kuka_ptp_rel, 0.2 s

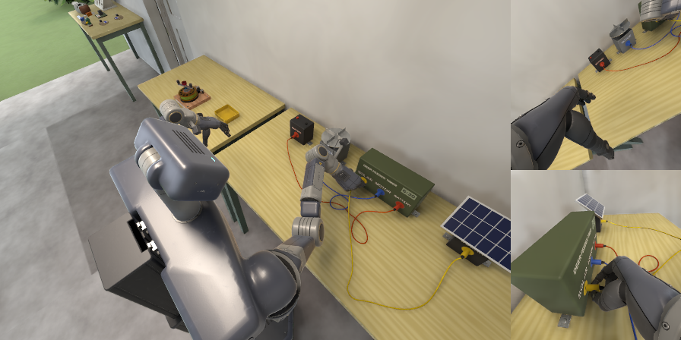R joints -24 58 -20 39 -36 -98 144, 660 -68 55, 64 -11 -76, -17 -99 0, 0, tips 10 40 122, 15 63 126, 7 45 63, -10 43 56, -22 41 51. L joints -76 -66 140 125 89 -107 8, 284 393 231, 0 0 -100, -100 0 0, 96, tips 15 12 123, 21 -106 124, 4 -106 125, -13 -107 122, -28 -104 102. Torso joints 571. Base. Camera 19 -343 925, 32 55 -77, 78 -61 -12

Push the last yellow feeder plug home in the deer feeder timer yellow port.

R: PTP_REL {A1 -0.54, A2 1.17, A3 0.07, A4 -2.63, A5 -0.11, A6 0.54, A7 1.16}
L: PTP_REL {A1 -0.06, A2 0.00, A3 -0.07, A4 -0.05, A5 -0.08, A6 0.03, A7 0.00}
